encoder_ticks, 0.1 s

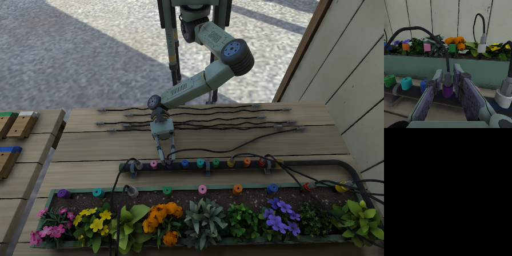R joints -28 105 120 121 -5 -101 56, 825 -113 88, 98 21 -1, 21 -98 0, 23. Torso joints 595. Base. Camera 1123 -18 716, -56 -1 -83, 1 100 -2
1734,3239,3413,3429,1992,904,2687,23,595,0,0,2048

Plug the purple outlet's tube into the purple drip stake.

1734,3238,3414,3429,1992,904,2687,25,595,0,0,2048
